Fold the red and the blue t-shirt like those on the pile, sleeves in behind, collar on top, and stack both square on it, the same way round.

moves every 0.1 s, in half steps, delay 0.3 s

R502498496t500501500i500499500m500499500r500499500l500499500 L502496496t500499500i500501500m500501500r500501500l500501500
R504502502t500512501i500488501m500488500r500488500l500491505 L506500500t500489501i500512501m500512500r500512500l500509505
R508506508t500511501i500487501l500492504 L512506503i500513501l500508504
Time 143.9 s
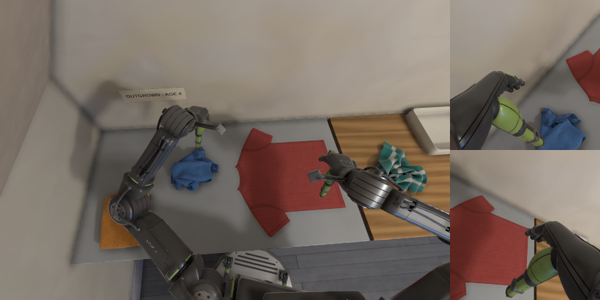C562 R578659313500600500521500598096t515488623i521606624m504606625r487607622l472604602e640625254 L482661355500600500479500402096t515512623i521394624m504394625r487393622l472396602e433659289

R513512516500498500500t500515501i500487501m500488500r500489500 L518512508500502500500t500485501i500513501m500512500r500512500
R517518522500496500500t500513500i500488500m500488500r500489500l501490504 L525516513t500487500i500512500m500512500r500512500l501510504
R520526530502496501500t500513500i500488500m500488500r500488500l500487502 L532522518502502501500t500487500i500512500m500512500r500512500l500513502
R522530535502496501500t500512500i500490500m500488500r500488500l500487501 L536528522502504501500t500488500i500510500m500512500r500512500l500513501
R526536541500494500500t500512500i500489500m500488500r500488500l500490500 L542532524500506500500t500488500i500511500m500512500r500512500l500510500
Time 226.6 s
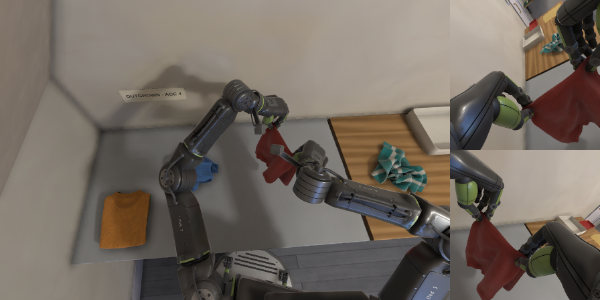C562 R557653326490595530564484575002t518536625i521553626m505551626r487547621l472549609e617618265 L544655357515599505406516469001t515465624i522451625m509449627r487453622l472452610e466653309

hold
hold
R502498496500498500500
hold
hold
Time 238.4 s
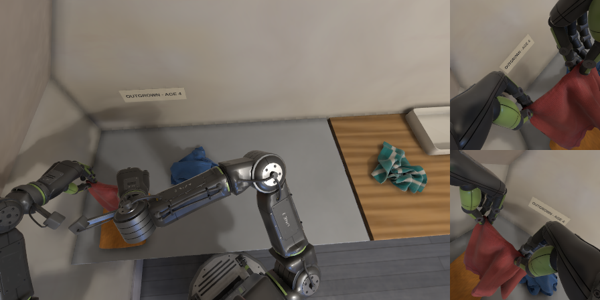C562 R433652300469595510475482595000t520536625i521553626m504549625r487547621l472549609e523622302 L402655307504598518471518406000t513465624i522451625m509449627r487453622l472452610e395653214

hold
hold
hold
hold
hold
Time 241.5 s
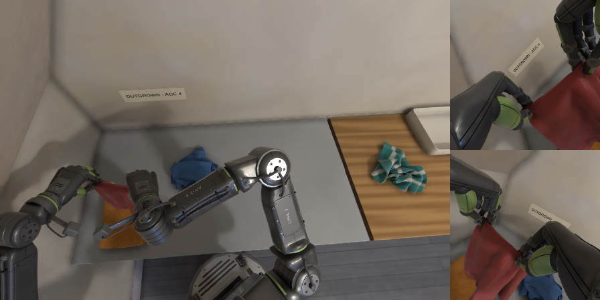C562 R434659304461589521473467590000t520536625i521553626m504549625r487547621l472549609e528625306 L402661309503593536477536409000t513465624i522451625m509449627r487453622l472452610e390662207

R470508531510484508500e501518513 L469508513513482501500
R468508530510486508500 L466510514513482501500
R469506528508486506500 L467508512513484501500
R471508529508484506500 L469510513511484500500
R472508530508486508500 L472510514510484502500
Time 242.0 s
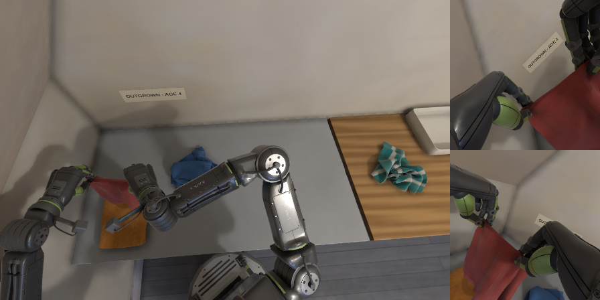C562 R428662311452585523464457583000t521536625i521554627m504549625r487547621l472549609e530630310 L395664313496588548489547412000t513465624i522451625m509448627r487453622l472452610e388667203

R475510529506486507500 L477510514510486502500
R478510526506488507500 L478510512508488501500
R480508522506490507500e499516508 L481508509506488500500
R484506517505490504500 L485504509506490502500
R489502511503492503500 L491504507506494502500
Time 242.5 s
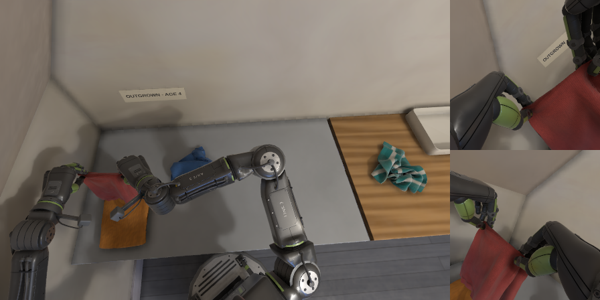C562 R419665319445581522456450574000t521536625i521554627m504549625r487547621l472549609e529636314 L386667317488583555501555417000t513465623i522451625m509448627r487453622l472452610e388670201

R494502508503496503500 L494504504504496502500
R498500506501498503500 L497500501
L500496500500498500500
hold
hold
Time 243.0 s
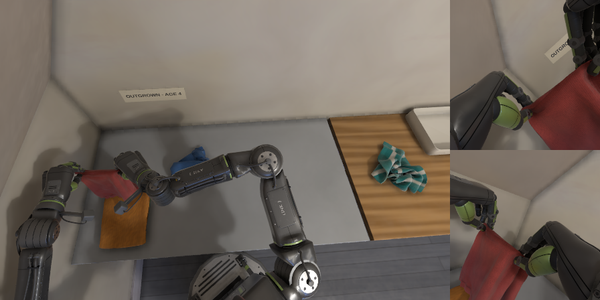C562 R415667323441578521453445569000t521537625i521554627m504549625r487547621l472549609e529640316 L382669319484580557505559419000t513465623i522451625m509448627r487453622l472452610e388672202

L503498499
hold
hold
hold
hold
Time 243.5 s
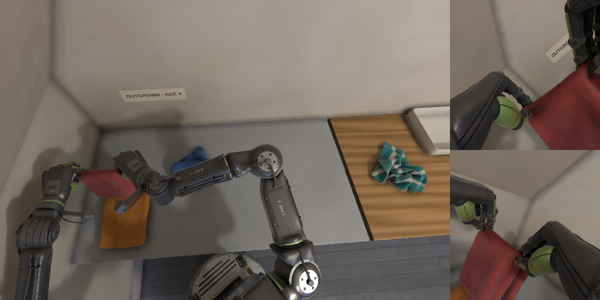C562 R415667323441578521453446570000t521537625i521554627m504549625r487547621l472549609e529640316 L382669319484580557506559419000t513465623i522451625m509448627r487453622l472452610e388672202

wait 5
R503498499
R499498497 L498496499 B499499500
R494498500 L494496500 B498497500
R489496500 L489496500 B496494500
R487496499 L487496499 B494492500
R483496499 L483496499 B493491500
R479496498 L479496498 B492490500
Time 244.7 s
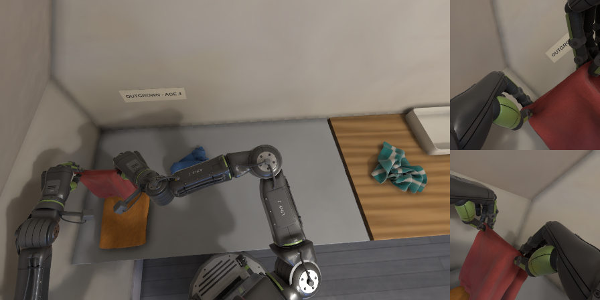C562 R414667323441578521453446570000t521537625i521554627m504549625r487547621l472549609e529640316 L381669319484580557506559419000t513465623i522451625m509448627r487453622l472452610e389672202

R475498498 L474498500 B491489500
R472498499e485504494 L472500499e501494503 B491488500
R474496500e473500487 L474498500 B491488500
R474498500 L474496500 B491488500
R477498499 L477498499 B492489500
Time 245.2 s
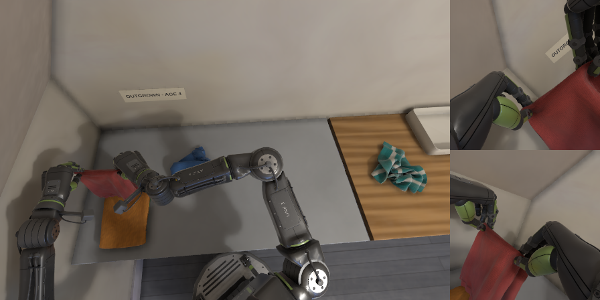C562 R414667323441578521453446570000t521537625i521554627m504549625r487547621l472549609e529641314 L382669319484580557506559419000t513465623i522451625m509448627r487453622l472452610e395672202

R478496500 L477496499 B493490500
R480496500 L480498500 B493491500
R485498500 L485498500 B494493500
R493498497 L492496499 B496495500
R496496498 L496498498 B498497500
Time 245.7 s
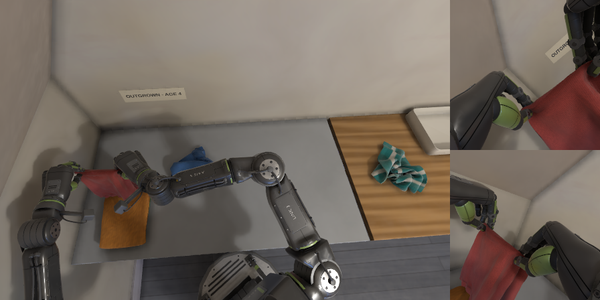C562 R415667323441578521453446570000t521537625i521554627m504549625r487547621l472549609e530642311 L382668320483580557506559419000t513465623i522451625m509448627r487453622l472452610e403672204

hold
hold
L503496499
hold
hold
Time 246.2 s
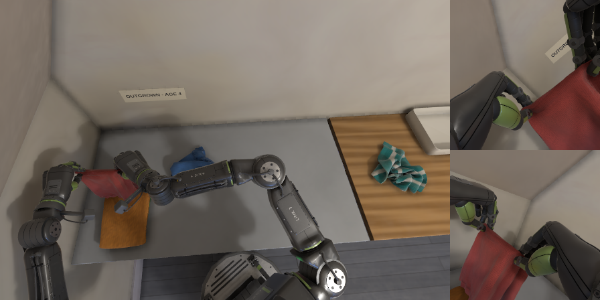C562 R415667323441578521453446570000t521537625i521554627m504549625r487547621l472549609e531643309 L382669320483580557506559419000t513465623i522451625m509448627r487453622l472452610e406672204

hold
hold
hold
hold
hold
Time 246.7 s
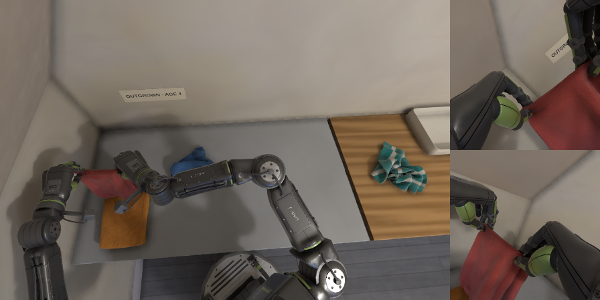C562 R415667323441578521453446570000t521537625i521554627m504549625r487547621l472549609e531643310 L382668320483580557506559419000t513465623i522451625m509448627r487453622l472452610e406672204

R504502502 L503502503
R502506505 L502506505
R501510509 L501510507
R502512510 L501512509500498500500
R504514506 L501514507
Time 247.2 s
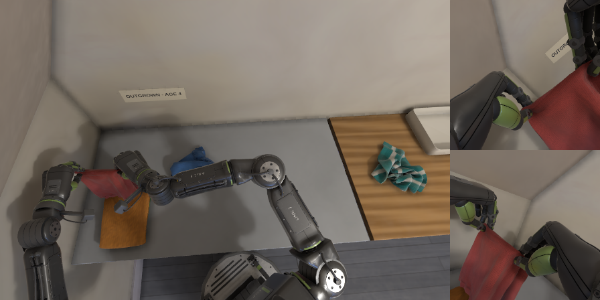C562 R415667323441578521453446570000t521537625i521554627m504549625r487547621l472549609e531643310 L382669320483580557506559419000t513465623i522451625m509448627r487453622l472452610e406672204

R504516502 L501516503
R504516495 L503516493
R504514484 L502514484502498501500
R507514473 L505512472
R507514462 L507514462
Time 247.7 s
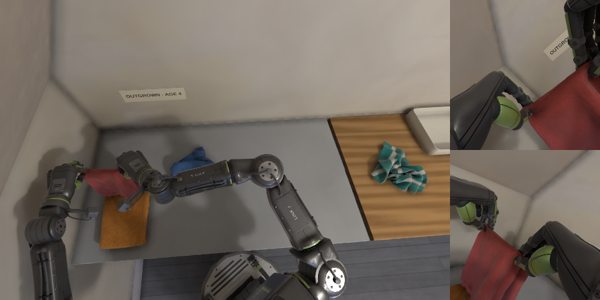C562 R414671325441578521453446570000t521537625i521554627m504549625r487547621l472549609e530645311 L382672322483580557507559419000t513465623i522451625m509448627r487453622l472452610e407674206

R509516458e493500495 L507516457
R509518458e492500494 L506518459
R508518460500498500500e491504496 L507518462
R506520464e491504496 L506518464
R508520466 L506520466
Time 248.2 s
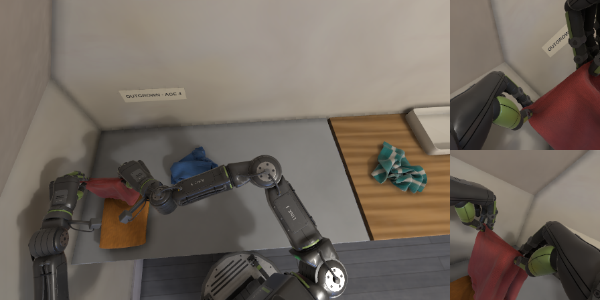C562 R415676318441578521453446570000t521537625i521554627m504549625r487547621l472549609e529647311 L382678314483580557507559420000t513465623i522451625m509448627r487453622l472452610e404677196

R508520464 L506522466
R508522464 L508522466
R506522466 L508522466
R507524468 L506522466
R507524468 L505524467
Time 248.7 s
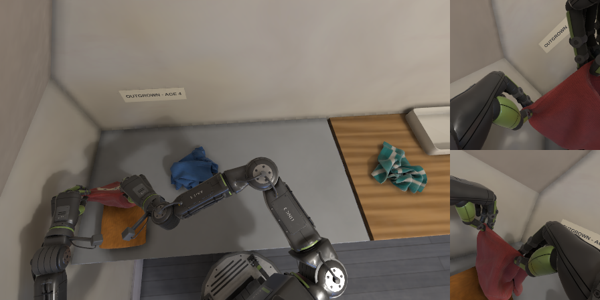C562 R416682309441578521453446569000t521537625i521554627m504549625r487547621l472549609e527648310 L383683305483580558507559420000t513465623i522451625m509448627r487453622l472452610e403681185

R507524468 L506524470
R508526466e482510490 L506524470
R509528469e484510491 L506526470499500502500
R508528471e482512490 L506528470
R506526470 L506528470
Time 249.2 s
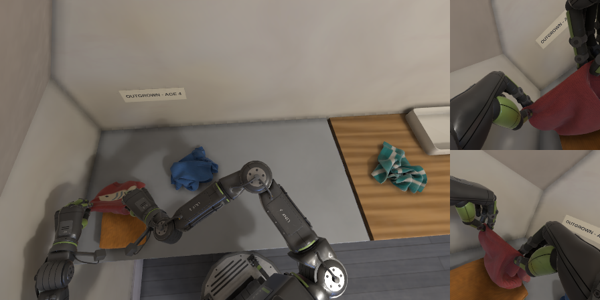C562 R417689299441578521453446569000t521537625i521554627m504549625r487547621l472549609e523651308 L384691295483580558507559420000t513465623i522451625m509448627r487453622l472452610e403683175

R505526472 L505528472
R506530470 L505528472
R508528471 L505530472
R508528471 L505528472
R507528473 L505528472
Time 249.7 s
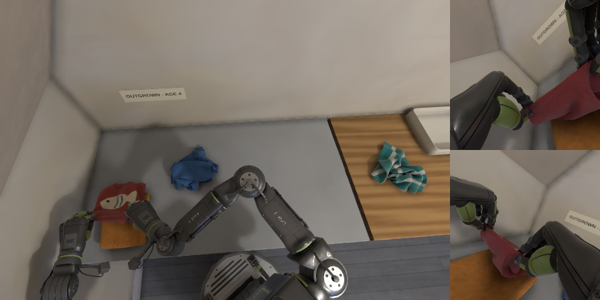C562 R418697291441578521453446569000t521537625i521554627m504549625r487547621l472549609e519655306 L385699287482580557507559420000t513465623i522451625m509448627r487453622l472452610e405685166

R505526472501500503500e483542493 L505528472
R505526472e486554496 L506526474502500501500
R506524474e490556498 L506524476
R507520477502500501500e493550497 L505522478
R507518479e492542494 L506518481
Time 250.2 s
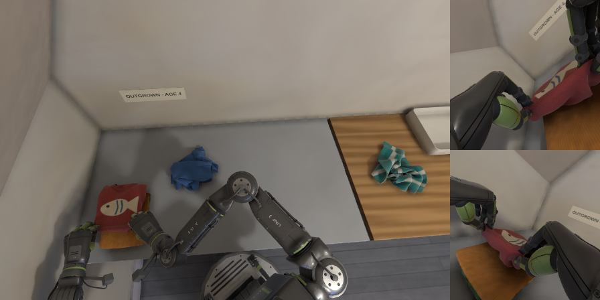C562 R419705284441578521453445569000t521537625i521554627m504549625r487547621l472549609e515662304 L386706280483580557507559420000t513465623i522451625m509448627r487453622l472452610e407685158

R505516483502498501500e494536493 L505516483503500499500e504500491
R504510484501498503500e494530493 L504512486e504490484
R504510486501500503500e496530494 L503512488502500501500
R505508489e496524494 L502508490
R503506493502500501500e496518494 L503506493
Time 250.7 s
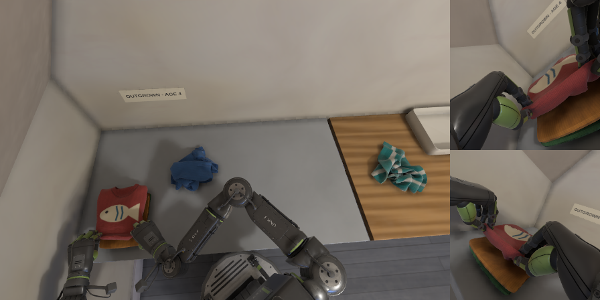C562 R420712278440577522453444569000t521537625i521554627m504549625r487547621l472549609e513674303 L387713274483579559507561421000t513465623i522451625m509448627r487453622l472452610e408685152

R504502495e499514497 L504502495
hold
hold
hold
hold
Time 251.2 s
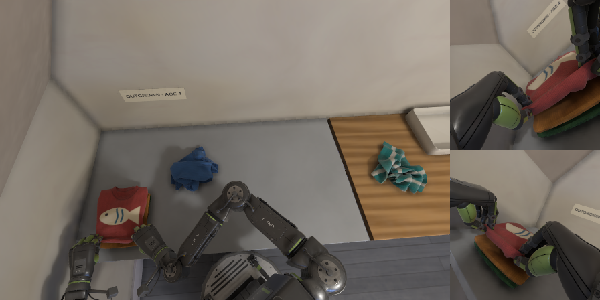C562 R420714275439576523454443568000t521537625i521554627m504549625r487547621l472549609e512680302 L387716271483578560507561421000t513465623i522451625m509448627r487453622l472452610e409684150

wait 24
R503498497 L503498497
R503498493e501516498 L505498493
R505496489e500524496 L504498491502498501500
R505496489499500502500e500522496 L504498491
R505498489e500520496 L504500491
R504498491e500518496 L504498491
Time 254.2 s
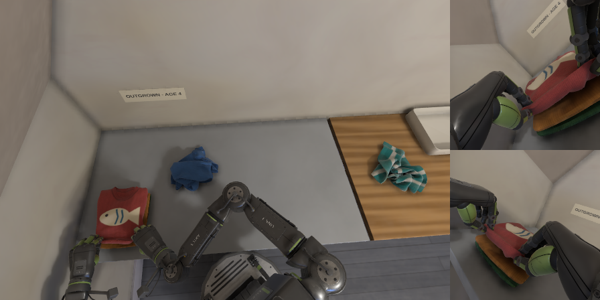C562 R420715274439576523454443568000t521537625i521554627m504549625r487547621l472549609e512682302 L387716271483578560507561421000t513465623i522451625m509448627r487453622l472452610e409684150

Re498512495
hold
hold
hold
Rt498530486i499480491m501495496r500504501l499503501 Lt506472488i497515492m496512493r500497501l499497500
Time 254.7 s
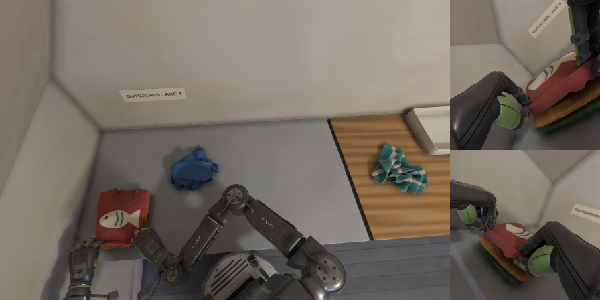C562 R420715272439576523454443568000t521537625i521554627m504549625r487547621l472549609e512686301 L387716269482578560507562422000t513465623i522451625m509448627r487453622l472452610e410683147

R505496498t496508496i500499498m500510500r499515502l497515502e503514499 Lt504492497i499493501m495497498r499486502l499489502
Rt494482501i501522501m500528502r499530502l498529502e503522497 L503496499t502515501i500475501m497478499r499470501l499472502
R505496498t495473500i502526499m500530501r500529501l500530500 L503496499498500499500t502526501i500471501m498474499r500470500l500471501
R503494499t495468500i501524498m500522499r501518499e502516496 L503494499t500530501i498475499m498477499r501480499
R503494499498500499500t499484499m500511499r501509498l502508498e502522494 L504494500497502501500t500516500i499485498m499486498r501491498l502488498
R503496499t500495499i500505499r501506498l502505498e500520494 L505496498t500505500i499494499m499493499r500495499l502494498
R503494497t500501500m500502500e500514496 L503494497t500499500m500497500r500496499l501495498
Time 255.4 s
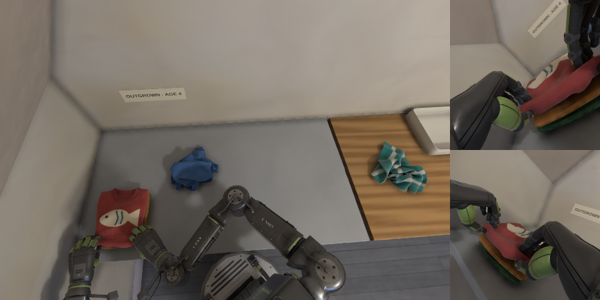C562 R421714272439576523454443568031t516526625i521570627m504572627r486572624l470574612e513689301 L387716269482578560508561421029t515475624i522431627m505431627r487428623l470428612e410683147

R503494497e500510496 L503494497498500499500
R503494497498500499500
R503494499 L504494500
R503496497 L504496500497500501500
L503494499
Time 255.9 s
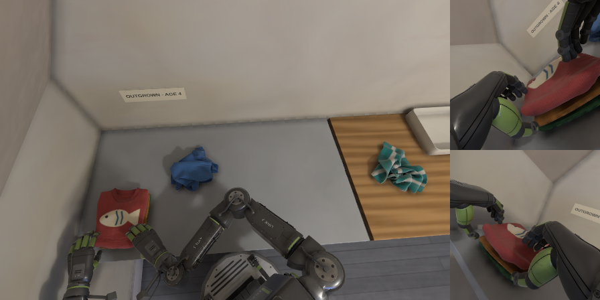C562 R421713272440577522454444569058t515510624i521583625m504583625r488583621l472585609e514694300 L387715268483579558507560420058t515490624i521417625m504417625r487417622l472415609e410681147

R505494498498500499500
L503496499
hold
hold
L504498500
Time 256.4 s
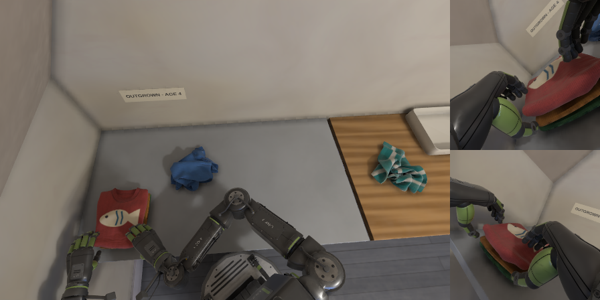C562 R421713271440577521453445569058t515510624i521583625m504583625r488584621l472585609e514694300 L387714268482580557507559420058t515490624i521417625m504417626r487417621l472414609e410681147

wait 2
R503488497501500498500 L502486494498500499500
R506478492500500496500 L502476490496500498500
R508464486496502494500 L504462486494500500500
R512456486497504492500e483460495 L504456486492500499500
R517452490496508490500e480440496 L504450491492504499500
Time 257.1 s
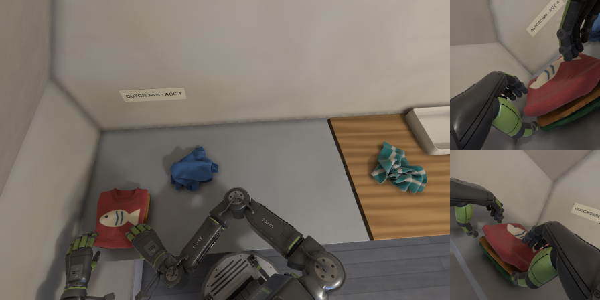C562 R421712271441578521453446570058t515510624i521583625m504583625r488584621l472585609e513693300 L387714267483581557507558419058t515490624i521417625m504417626r487417621l472414609e410680147

R520452493495512487500e481436494 L508452497491508501500
R526454494495514487500e482436490 L512452503491510501500
R535456495495514487500e488436493 L515454506489510500500
R542458498495516487500e493432495 L518456508491510501500e494496510
R548462500495516487500e498430495 L525460508491510501500e492500520
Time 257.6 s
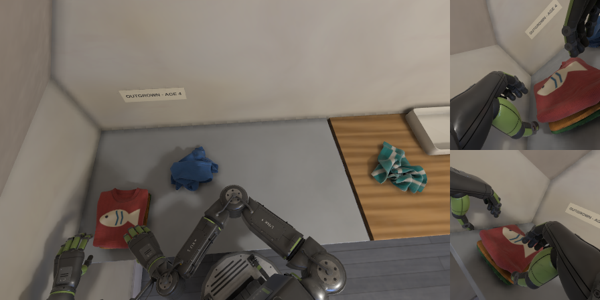C562 R425702268449583521453453574058t515510624i521583625m504583625r488584621l472585609e509682299 L387703264485584551505553415058t515490624i521417625m504417626r487417621l472414609e410677146

R549464501495516487500e503430497 L526464511492510499500e489500521
R549468501496514490500e508434497 L524470514492510499500
R540476502497510492500e508450497 L522476514494508500500
R532484502499508493500e505468498 L517484511496504500500
R519492501e503484499 L508492506497502501500
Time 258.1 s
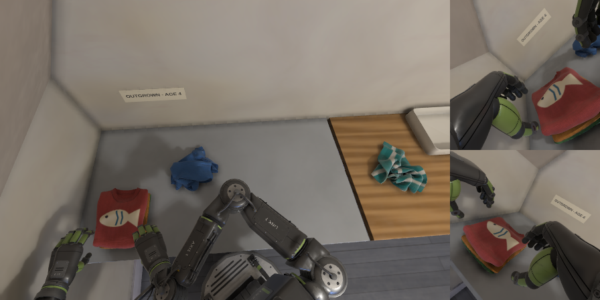C562 R436691267462590522459462583058t515510624i521583625m504583625r488584621l472585609e509664298 L392693266489589545497545411058t515490624i521417625m504417626r487417621l472414609e408676151

hold
hold
hold
B500500499
B500499493
B500498481
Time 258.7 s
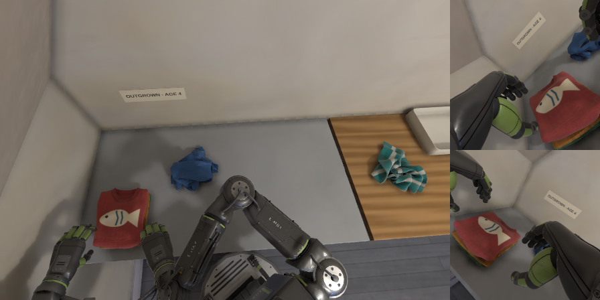C562 R443688268468592523462465586058t515510624i521583625m504583625r488584621l472585609e510656298 L395690268491590542493542409058t515490624i521417625m504417626r487417621l472414609e407676155

B501496467
L506496502 B501495454
B501494444
B500493435
B500491430
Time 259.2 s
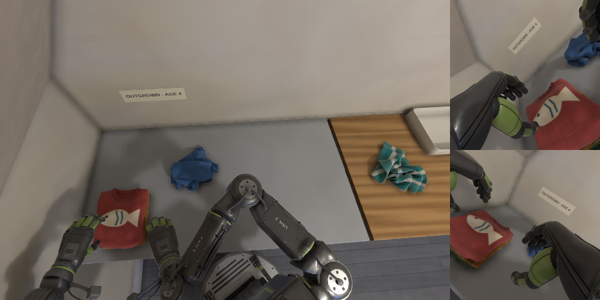C562 R448688274469592525468465588058t515510624i521583625m504583625r488584621l472585609e516656299 L400690278494590543487542410058t515490624i521417625m504417626r487417621l472414609e405676162

B501491426
B501491425
B501492426
B500492431
B500493439
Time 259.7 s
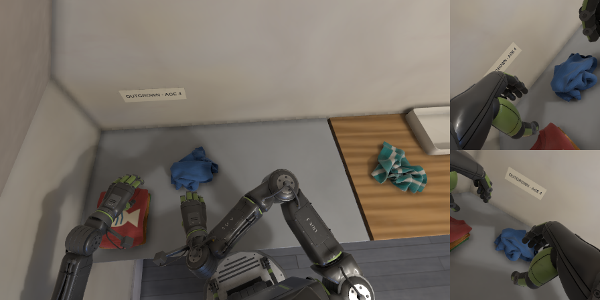C562 R469688294476592531489465593058t515510624i521583625m504583625r488584621l472585609e542656303 L423689308504590543467542415058t515490624i521417625m504417626r487417621l472414609e401676197

B500494448
B501496459
B501497472
B500498486
hold
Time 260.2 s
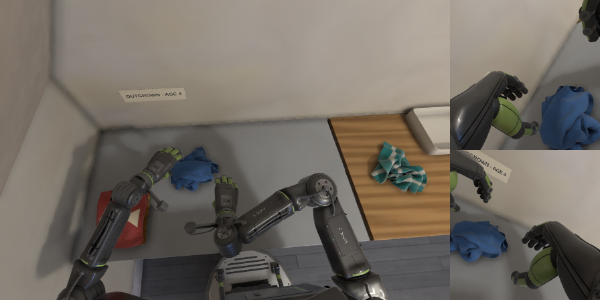C562 R497688309485592537513465593058t515510624i521583625m504583625r488584621l472585609e569656300 L457689335515590540446542427058t515490624i521417625m504417626r487417621l472414609e406676231

hold
hold
hold
hold
hold
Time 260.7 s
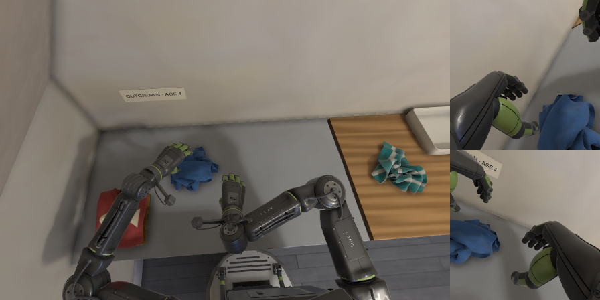C562 R501688311486592537516465592058t515510624i521583625m504583625r488584621l472585609e574656298 L462689338516590540444542429058t515490624i521417625m504417626r487417621l472414609e408676238

hold
R503498499t500499500m500501500r500501500l500501500 L501496498
R505502509498496499500t500498500i500502500m500503500r500502500l500503500 L496494498497502501500
R508506523494492498500e523490503 L489490500497504503500
R511512537490488494500e535482504 L483486504494506504500
R510516548488484493500e540482504 L477482503491508505500
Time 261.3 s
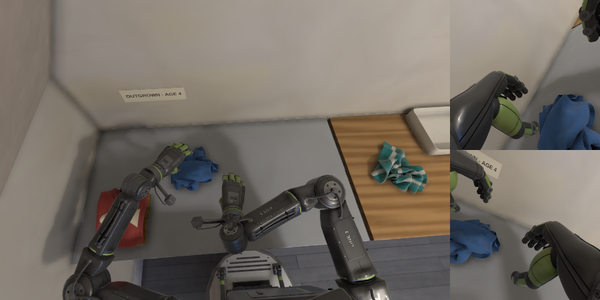C562 R501688311486592537516465592058t515510624i521583625m504583625r488584621l472585609e574656298 L463689339516590540443542429058t515490624i521417625m504417626r487417621l472414609e408676238

R509524556484480491500e541498506 L473480502489512506500
R507528561482478490500e540512508 L472480504489514506500
R504530562482476490500 L474480504489512506500
R501532559484476491500 L477482503487512505500
R498536556487480490500 L479482504487512505500
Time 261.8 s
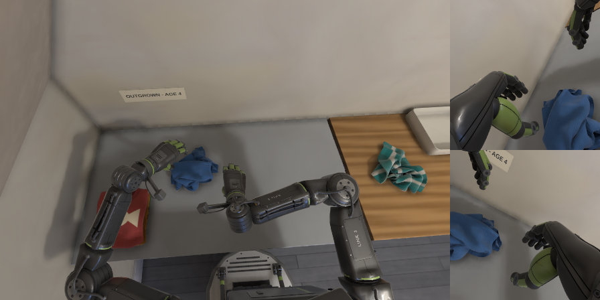C562 R503693322488596526503474597062t515509624i521585625m504586625r488585621l472588609e584654300 L457686339515593532437534430058t515490624i521417625m504417626r487417621l472414609e409675242

R495538554489484491500 L481482503489514506500
R487538551490484492500 L484484502489514506500
R484540550490484492500 L486484503490514504500
R482540542492486494500 L490488502490512504500
R483536536493488495500 L493490501491510505500
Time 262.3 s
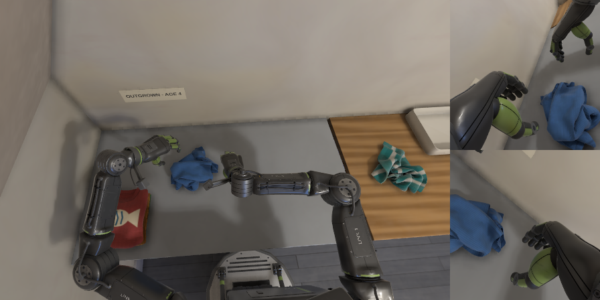C562 R503702336493599511483488598062t515509624i521585625m504586625r488585621l472588609e588661301 L451683341514597521429524434058t515490624i521417625m504417626r487417621l472414609e413672251

R485526526495492496500 L496490500494508504500
R489518517497494497500e474506496 L498492499495506502500
R495508507
R500500500
hold
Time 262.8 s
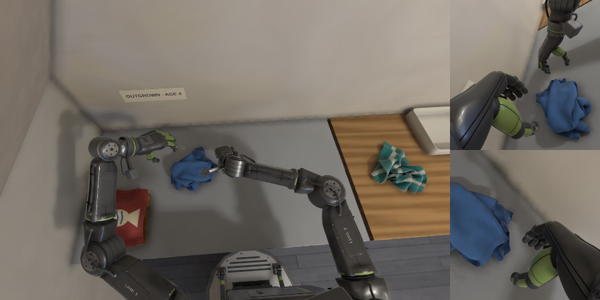C562 R498713349499600501470499595062t515509624i521585625m504586625r488585621l472588609e580667301 L447680341512599510420515442058t515490624i521417625m504417626r487417621l472414609e417669259

hold
R494496489t500506500i500494500m500495500r500495500l500494500
R486494477500502500500
R475492461m500495500r500495500l500494500
R469492455500504500500t501500500i499500500m500499500r500496500l500497500
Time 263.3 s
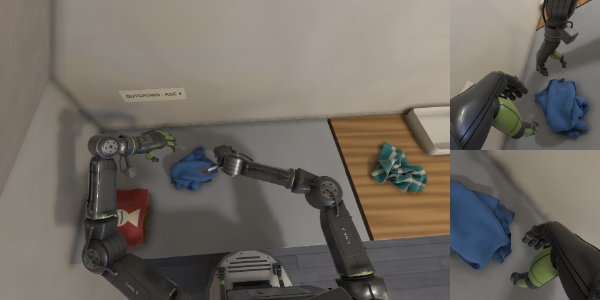C562 R497715350500600500468500595062t515509624i521585625m504586625r488585621l472588609e579667301 L447679341512599508420514442058t515490624i521417625m504417626r487417621l472414609e418668260

R468492452500504500500t501508500i500496500m500498500
R472494458500504500500t500502500i500498500m500497500
R478496469500504500500t500511499i500494500
R484500480500504500500t499498500i500501500
R491512490500504500500i500501500
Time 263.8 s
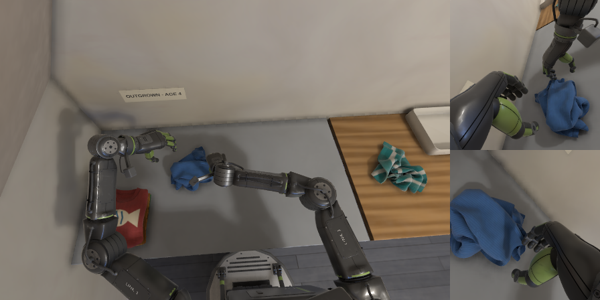C562 R490713339500600500471500596048t516516624i521578625m504580625r488578621l472580609e573666300 L446680341512599508420514442058t515490624i521417625m504417626r487417621l472414609e418669260

R496526494500504500500
R497540497500504500500e486514496
R499548497500504500500e488522497
R501542498e494536500
R501530498e496538498
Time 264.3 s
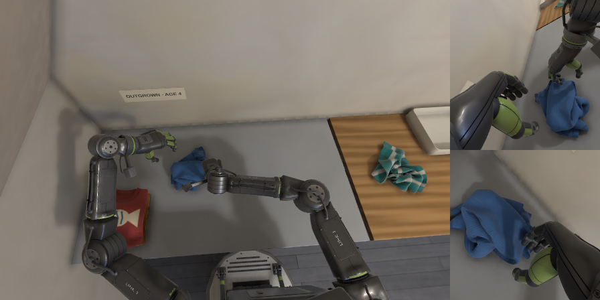C562 R486717336500600500475500597047t515516624i521578625m504578625r488578621l472580609e569668298 L447680341512599508420514442058t515490624i521417625m504417626r487417621l472414609e418669260

R503516499e496528498
Re496512498
hold
hold
hold
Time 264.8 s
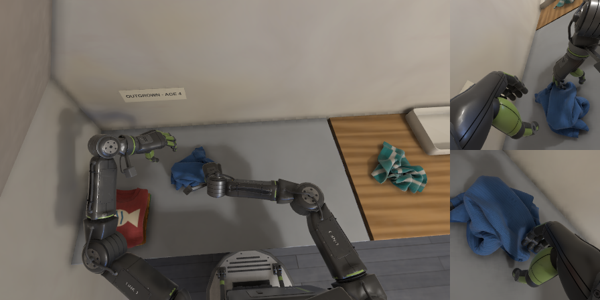C562 R486726336500600500476500597047t514516624i521578625m504578625r488578621l472580609e568675298 L447680341512599508420514442058t515490624i521417625m504417626r487417621l472414609e418669260

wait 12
R501500498
hold
Ri500500501
hold
hold
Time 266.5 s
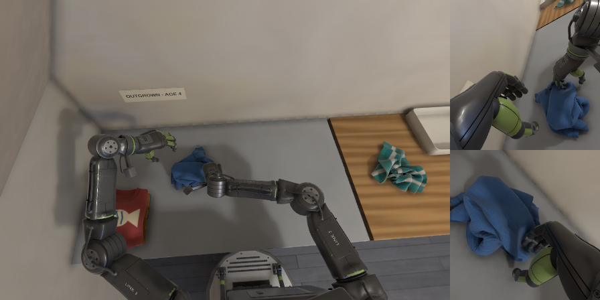C562 R486726336500600500476500597047t514516624i521578625m504578625r488578621l472580609e568675298 L447680341512599508420514442058t515490624i521417625m504417626r487417621l472414609e418668260

hold
hold
Ri500500499
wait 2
Rt501505500i500495500m500495500r500495500l500494500
R503500499
Rm500495500l500495500
R502498501t500504500i500495500m500495500r500495500l500495500
Rt500504500i500495500m500495500l500495500
R500498500t500504500i500495500m500495500r500496500l500495500
